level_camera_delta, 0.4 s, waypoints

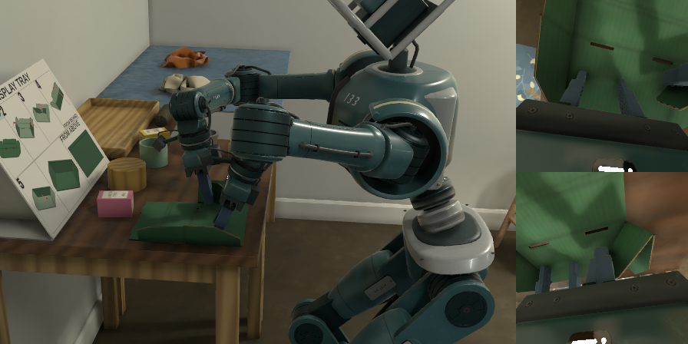R -91 632 1409, 20 98 -2, 7 1 100, 0. L -65 650 1314, -39 92 2, 6 0 100, 50. Base. Camera 668, 1 37 93, 100 -3 0

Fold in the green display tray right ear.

R500500501500500500501 L500504500500500499501 B500500500
